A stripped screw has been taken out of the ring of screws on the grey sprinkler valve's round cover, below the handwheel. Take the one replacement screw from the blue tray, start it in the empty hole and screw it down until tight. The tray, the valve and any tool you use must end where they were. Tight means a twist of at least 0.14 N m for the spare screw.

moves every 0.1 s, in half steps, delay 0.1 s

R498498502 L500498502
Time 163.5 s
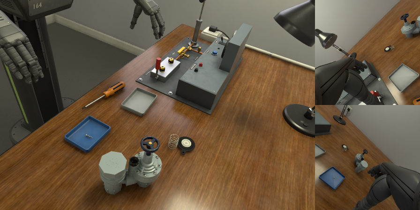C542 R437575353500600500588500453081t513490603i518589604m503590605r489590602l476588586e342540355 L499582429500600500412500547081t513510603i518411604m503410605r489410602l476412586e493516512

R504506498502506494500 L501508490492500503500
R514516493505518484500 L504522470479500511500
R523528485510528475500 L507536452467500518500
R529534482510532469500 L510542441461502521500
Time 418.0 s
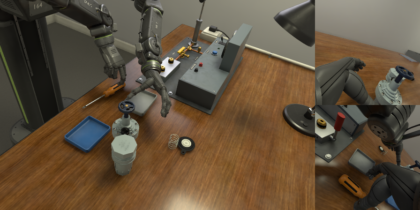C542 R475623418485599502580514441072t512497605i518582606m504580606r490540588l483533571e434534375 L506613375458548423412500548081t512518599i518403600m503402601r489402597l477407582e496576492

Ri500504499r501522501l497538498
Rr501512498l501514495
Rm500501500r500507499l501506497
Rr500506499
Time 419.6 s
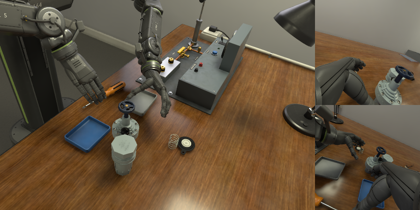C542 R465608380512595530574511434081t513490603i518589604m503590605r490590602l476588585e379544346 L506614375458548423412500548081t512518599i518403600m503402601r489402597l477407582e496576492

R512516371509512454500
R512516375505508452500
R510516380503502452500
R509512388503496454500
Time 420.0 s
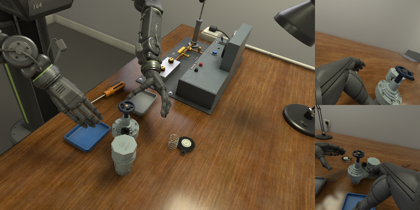C542 R468610359537586535571498429081t513490603i518589604m503590605r490590602l476588585e364552346 L506614375458548423412500548081t512518599i518403600m503402601r489402597l477407582e496576492

R513512395507490456500
R520512403513484461500
R530512410520482465500e565494488
R541508418528480474500e593492488
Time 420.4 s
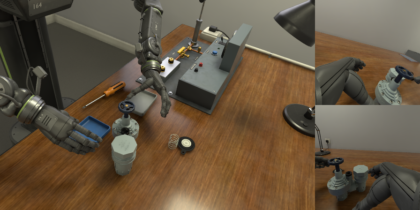C542 R471612341555573540572484432081t513490603i518589604m503590605r490590602l476588585e362555347 L506613375458548423412500548081t512518599i518403600m503402601r489402597l477407582e496576492

R546506435533478482500e609504491
R551506453539476488500e618518498 Le498500498
R554506469542478495500e618530508
R553506483544480499500e615546513
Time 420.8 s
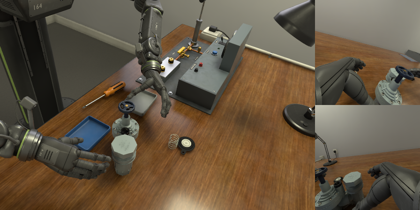C542 R478614330557558559578486438081t513490603i518589604m503590605r490590602l476588585e378554345 L506614375458548423412500548081t512518599i518403600m503402601r489402597l477407582e497576492

R546506495540484501500e599550518
R530504500526488500500
hold
R504496504504498500500
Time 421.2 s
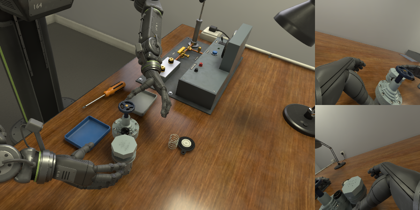C542 R486615328550542576584499445081t513490603i518589604m503590605r490590602l476588585e394561347 L506614375458548423412500548081t512518599i518403600m503402601r489402597l477407582e496576492

R500496504
hold
hold
hold
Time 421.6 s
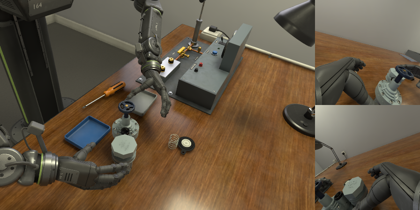C542 R487614328549541577584500446081t513490603i518589604m503590605r490590602l476588585e396562348 L506614375458548423412500548081t512518599i518403600m503402601r489402597l477407582e496576492

hold
hold
R500496504
R500496506
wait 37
R515514521
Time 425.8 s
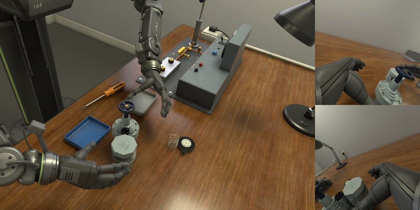C542 R487614328549541577584500446081t513490603i518589604m503590605r490590602l476588585e395561348 L506614375458548423412500548081t512518599i518403600m503402601r489402597l477407582e496576492

R532528538e517530509
R541538551e523534512
R539534549
R529526542
